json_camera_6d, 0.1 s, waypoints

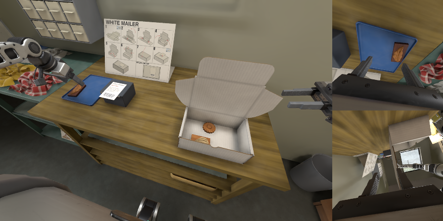R 408 -39 420, -93 -2 36, -26 72 -65, 50. L -449 -139 615, 6 32 95, -97 -21 13, 82. Base. Head 17 48. Camera 455, 0 -67 -74
{"right": {"position": [0.408, -0.039, 0.420], "rotation": [0.247, 0.697, 0.673, -0.261, 0.717, -0.647], "gripper": 0.050}, "left": {"position": [-0.449, -0.139, 0.615], "rotation": [-0.242, 0.924, -0.297, -0.969, -0.212, 0.129], "gripper": 0.082}, "base": [0.000, 0.000, 0.000], "head": [0.295, 0.838]}

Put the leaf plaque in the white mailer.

{"right": {"position": [0.408, -0.039, 0.421], "rotation": [0.248, 0.696, 0.674, -0.253, 0.718, -0.648], "gripper": 0.050}, "left": {"position": [-0.486, -0.146, 0.635], "rotation": [-0.127, 0.943, -0.307, -0.991, -0.105, 0.087], "gripper": 0.082}, "base": [0.000, 0.000, 0.000], "head": [0.286, 0.831]}
